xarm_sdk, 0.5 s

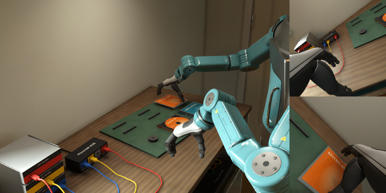R 534 -438 41, -4 -7 -100, 88 -48 0, 96, tips 15 -30 113, 21 123 113, 4 124 114. L 399 162 115, -6 -7 -100, -99 13 5, 76, tips 15 -1 124, 21 -92 126, 4 -93 125. Base. Camera 337 1021 678, 20 -90 -39, -98 -21 -3
right.set_servo_cartesian([533.5, -437.8, 41.3, -179.8, 4.6, 61.3])
right.set_gripper_position(850)
right.move_thumb(15.2, -29.5, 113.0)
right.move_index(21.2, 123.1, 113.2)
right.move_middle(3.8, 123.6, 114.0)
left.set_servo_cartesian([399.2, 162.4, 115.3, 176.9, -4.5, -97.3])
left.set_gripper_position(675)
left.move_thumb(15.2, -0.9, 124.4)
left.move_index(21.4, -91.7, 125.7)
left.move_middle(4.3, -92.5, 125.0)
base.move(0.0, 0.0, 0.0)

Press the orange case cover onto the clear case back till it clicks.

right.set_servo_cartesian([534.8, -440.5, 33.5, -180.0, 5.1, 61.0])
right.move_thumb(15.1, -29.7, 112.9)
right.move_index(21.1, 123.2, 113.2)
right.move_middle(3.8, 123.0, 114.7)
left.set_servo_cartesian([399.3, 162.2, 115.2, 176.9, -4.5, -97.3])
left.set_gripper_position(673)
left.move_thumb(15.0, -1.5, 124.3)
left.move_index(21.2, -91.4, 125.4)
left.move_middle(4.4, -91.9, 125.2)
